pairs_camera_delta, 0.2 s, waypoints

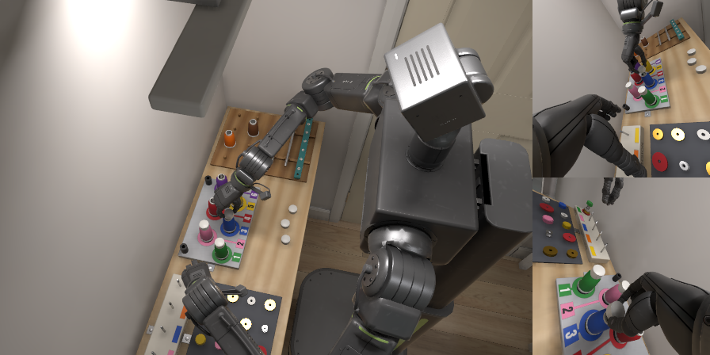R -109 103 1228, 0 55 83, -91 34 -23, 12, tips 13 22 105, 13 56 105, 6 38 53, -8 34 48, -18 34 44. L -146 264 1032, 0 56 83, 39 77 -51, 81, tips 13 10 103, 18 -89 104, 3 -89 105, -11 -90 102, -24 -88 86. Base. Camera 1201, 0 -56 -83

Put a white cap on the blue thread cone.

R: position x=-6 y=-5 z=+0 rotation rx=+0.1 ry=+0.0 rz=+0.3 grip=-12 thumb thumb_x=+2 thumb_y=+13 thumb_z=-3 index index_x=+2 index_y=-13 index_z=-4 middle middle_x=+0 middle_y=+0 middle_z=+0 ring ring_x=+0 ring_y=+0 ring_z=-1 little little_x=+0 little_y=+0 little_z=+0 | L: position x=+0 y=+0 z=+0 | base forward=+0 left=+0 turn_left=+0.0
